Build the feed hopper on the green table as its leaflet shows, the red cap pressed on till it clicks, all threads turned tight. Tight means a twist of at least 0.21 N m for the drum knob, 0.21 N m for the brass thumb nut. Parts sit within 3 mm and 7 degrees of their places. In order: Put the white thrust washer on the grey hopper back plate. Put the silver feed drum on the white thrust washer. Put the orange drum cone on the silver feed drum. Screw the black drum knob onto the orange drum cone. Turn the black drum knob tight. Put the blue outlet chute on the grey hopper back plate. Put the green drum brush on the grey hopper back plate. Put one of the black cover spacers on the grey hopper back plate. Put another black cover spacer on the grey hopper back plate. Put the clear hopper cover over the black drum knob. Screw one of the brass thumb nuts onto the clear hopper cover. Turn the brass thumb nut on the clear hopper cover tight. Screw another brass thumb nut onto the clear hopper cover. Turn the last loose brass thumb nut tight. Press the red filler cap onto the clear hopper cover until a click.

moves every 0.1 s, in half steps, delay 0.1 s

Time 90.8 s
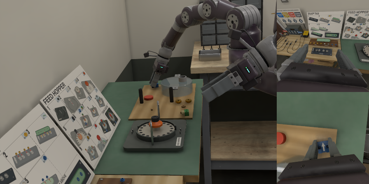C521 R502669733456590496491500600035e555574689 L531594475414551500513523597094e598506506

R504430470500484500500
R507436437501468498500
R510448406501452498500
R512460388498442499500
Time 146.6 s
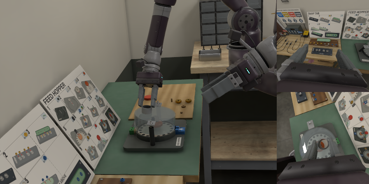C521 R495643594482584448406500533036e534531623 L531594474414551500513522597094e598506506

R527494545536500487500
R526496542538500487500
R526496542539498486500
R528494543539496486500
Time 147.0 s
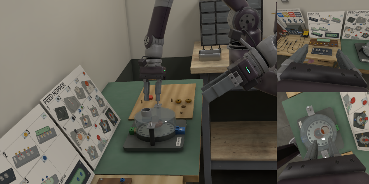C521 R500642603490595472406500533035e536524620 L531594475414551500513522597094e598506506

R530494548540488488500
R531494551537476491500
R533498553531454496500
R531500551522432499500
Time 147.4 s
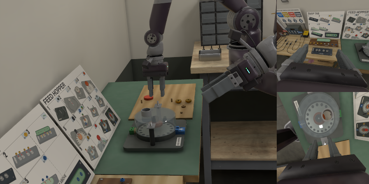C521 R505641611498600493402500521035e536521618 L531594475414551500513522597094e598506506

R529504546513418500500
R526506541506412500500
R526506536504408499500
R524504535503408499500
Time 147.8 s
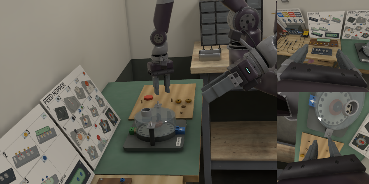C521 R511642621499600500411499455035e537520621 L531594475414551500513522597094e598506506

R524504535503410499500
R524506535501410498500
R524506535500410500500
R524504535500410500500
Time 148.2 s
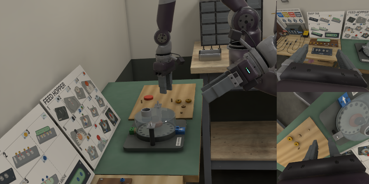C521 R515643627500600500449500414035e538519625 L531594475414551500513522597094e598506506

R525504534502410501500
R525504534502410501500
R524506535502410501500
R524506535503408499500
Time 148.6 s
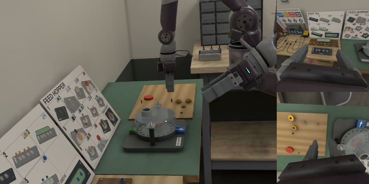C521 R520644634499600500512500401035e539520630 L531594475414551500513522597094e598506506

R525506534503408499500
R525504534501410498500
R524504535500410500500
R523504537502410501500
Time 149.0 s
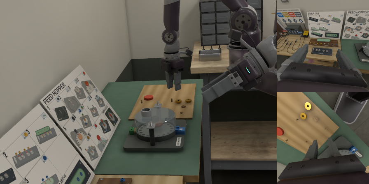C521 R525646642500600500575500434035e540520638 L531594475414551500513522597094e598506506

R526508541502410501500
R533514547500414500500
R539526560500434500500
R548538571500460500500
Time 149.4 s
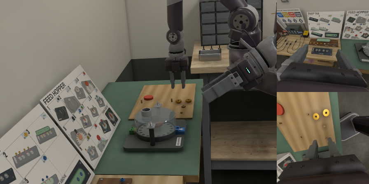C521 R532650652500600500599500487035e541523647 L531594475414551500513522597094e598506506

R550544578500482500500
R546542577
R534536556
R519530536
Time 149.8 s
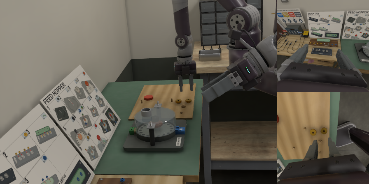C521 R542659665500600499600500495035e546532662 L531594475414551500513522597094e598506506

R507516517
R500506506
hold
hold
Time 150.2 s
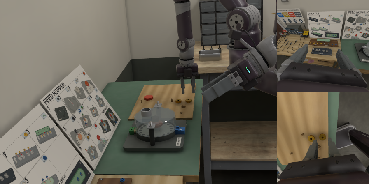C521 R542662668500600500600500495035e547535663 L531594475414551500513522597094e598506506

hold
hold
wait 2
R503514499500498500500
R503528499
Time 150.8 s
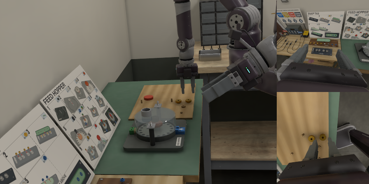C521 R542662668500600500600500495035e547536664 L531594475414551500513522597094e598506506

R502540501
R499544502
R500538500
R500524500
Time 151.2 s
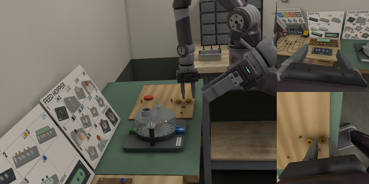C521 R542671668500600500600500495035e544544666 L531594475414551500513522597094e598506506

R500510500
hold
hold
R503498499500500500465
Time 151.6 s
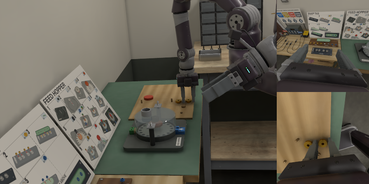C521 R542673668500600500600500495035e544546666 L531594475414551500513522597094e598506506

hold
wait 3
R500500500
hold
hold
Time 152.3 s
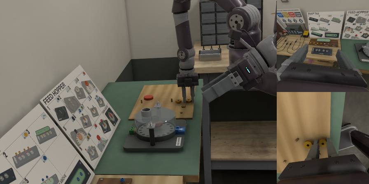C521 R542673668500600500600500495027e544546666 L531594475414551500513522597094e598506506

R499484497500498500500
R495470490500492500500
R486464474500482500500
R476468458500470500500
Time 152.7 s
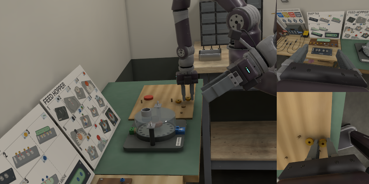C521 R541669665500600500600500502027e543541663 L531594475414551500513522597094e598506506

R469470447500464500500
R468472445500462500500
R469472447500462500500
R469472447498462499500
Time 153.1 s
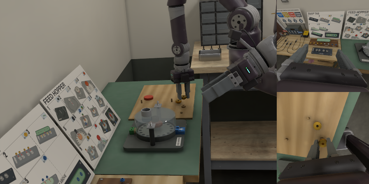C521 R535664656500600501597500525027e540537654 L531594475414551500513522597094e598506506

R469472447498462499500e503478440 Le500498500
R469470449500462500500e510478438 Le500498500
R469470447500462500500
R470472446500460500500
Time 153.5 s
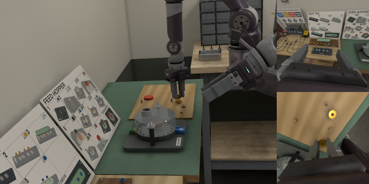C521 R527657644500600500585500553027e539531639 L531594475414551500513522597094e598506506

R467474447500460500500
R467472447498462499500
R469472447498462499500
R469472447498462499500
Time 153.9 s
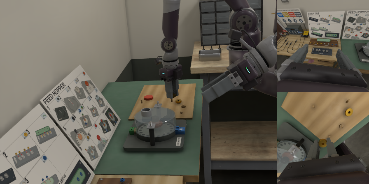C521 R521652634501600501570499572027e539528632 L531594475414551500513522597094e598506506

R469472447500462500500
R467472447500462500500
R467472447498462499500
R470474452498464499500
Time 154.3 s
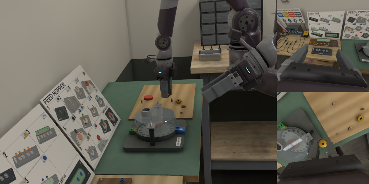C521 R513646622501600501544499590027e540524621 L531594475414551500513522597094e598506506

R479488463497472501500
R487502477499482502500
R495506490
R498504499
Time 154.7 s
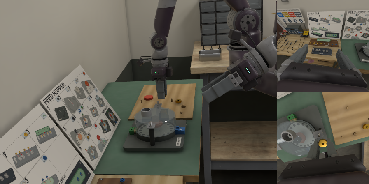C521 R510645616500600501531499595027e539524618 L531594475414551500513522597094e598506506

R501500503498500499500
hold
R502498501
hold
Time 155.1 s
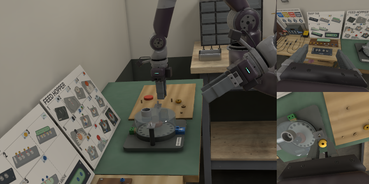C521 R510646616501600500531500595027e539524618 L531594475414551500513522597094e598506506

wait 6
R504498501
hold
hold
hold
R487498500
R473500497
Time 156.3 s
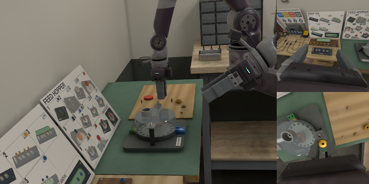C521 R510646616501600500531500595027e538525618 L531594475414551500513522597094e598506506

R473504497
R485510499
R496512501
R502516501
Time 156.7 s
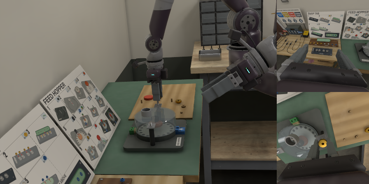C521 R505647616501600500531500595027e536527618 L531594475414551500513522597094e598506506

R502516501
R501520503
R501512503
R504506501
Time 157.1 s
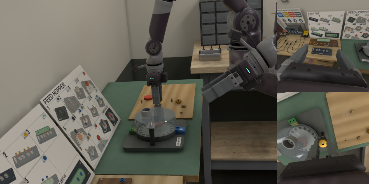C521 R505651616501600500531500595027e534530617 L531594475414551500513522597094e598506506

hold
hold
R503504503500500500500
hold
R503504503500508500500
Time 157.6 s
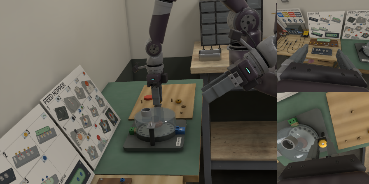C521 R505651616500600500531500595027e534530617 L531594475414551500513522597094e598506506

R503504503500546500500
R503504503500588500500
R503504503500612500500
R503504503500616500500
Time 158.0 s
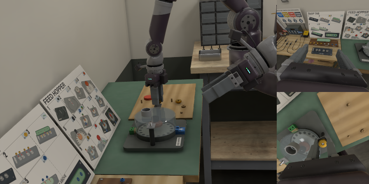C521 R505651616500600500567500575027e534530617 L531594475414551500513522597094e598506506

R503504503500616500500
R503502503500618500500
R503502503498618499500
R503502503498618499500
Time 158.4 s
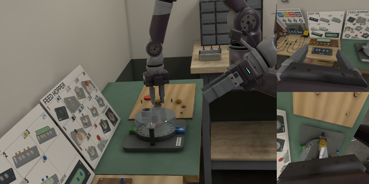C521 R505651616500600500600500500027e534530617 L531594475414551500513522597094e598506506

R503502503500618500500
R503502503500616500500
R502502501500616500500
R502502501500618500500
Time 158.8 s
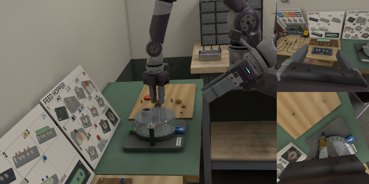C521 R505651616500600500575500434027e534530617 L531594475414551500513522597094e598506506

R502502501500616500500
R501502503499616502500
R501502503499618502500
R501502503499618502500
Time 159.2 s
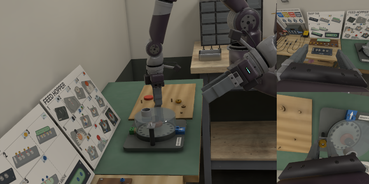C521 R505651616500600500491500400027e534530617 L531594475414551500513522597094e598506506

R501502503498616499500
R501502503498616499500
R501502503499618502500
R501502503499618502500
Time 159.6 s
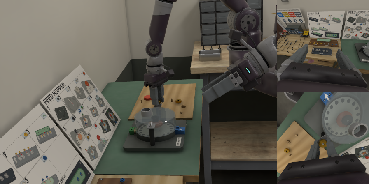C521 R505651616501600500420500440027e534530617 L531594475414551500513522597094e598506506

R503502503499616502500
R503502503500616500500
R503502503500618500500
R503500503499616502500
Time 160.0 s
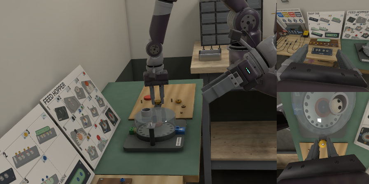C521 R505651616500600500400500509027e534530617 L531594475414551500513522597094e598506506

R503500503499616502500
R503500503500610500500
R503500503500572500500
R505500504500528500500
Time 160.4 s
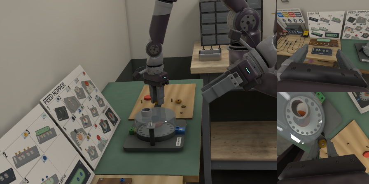C521 R505651616500600500444500583027e535530617 L531594475414551500513522597094e598506506

hold
hold
R505500504500500500511
hold
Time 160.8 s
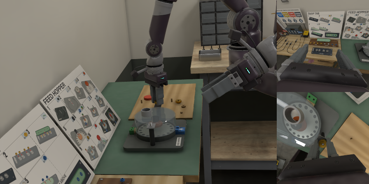C521 R505651616500600500449500586027e535530617 L531594475414551500513522597094e598506506

hold
hold
R500500500500478500500
R500500500500434500500
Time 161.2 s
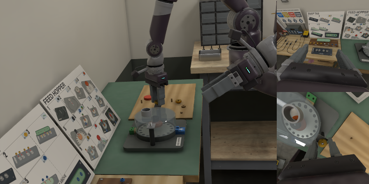C521 R505652616500600500448500585038e534531618 L531594475414551500513522597094e598506506

R502498501500402500500
R502498501500392500500
R502498501500390500500
R502498501500388500500
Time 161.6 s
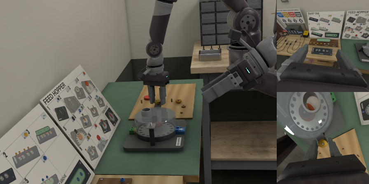C521 R505652616500600500406500533038e534531617 L531594475414551500513522597094e598506506

R502498501500390500500
R502498501500390500500
R502498501500390500500
R502498501500390500500
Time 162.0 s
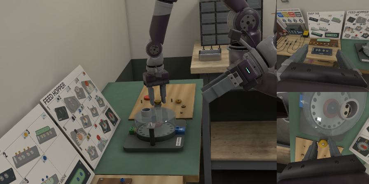C521 R505652616500600500407500464038e535531617 L531594475414551500513522597094e598506506

R502500501500390500500
R501500503500390500500
R501498503500390500500
R502498501502390501500
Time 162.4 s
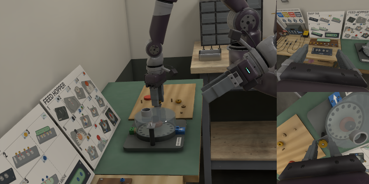C521 R505652616500600500470500405038e535531618 L531594475414551500513522597094e598506506

R502498501502390501500
R504498501500390500500
R504498501500390500500
R502500501500390500500
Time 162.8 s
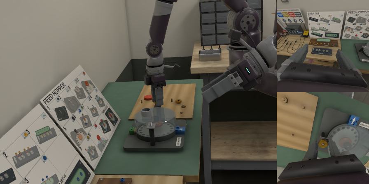C521 R505651616500600500547500412038e535530618 L531594475414551500513522597094e598506506

R502500501500390500500
R502498501502388501500
R502498501502388501500
R502498501500390500500
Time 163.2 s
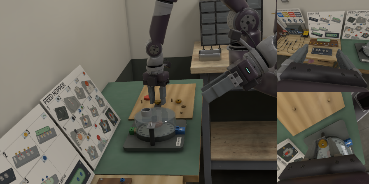C521 R505652616500600500593500463038e535531617 L531594475414551500513522597094e598506506

R502498501500390500500
R501498503500390500500
R501498503500390500500
R502498501500390500500
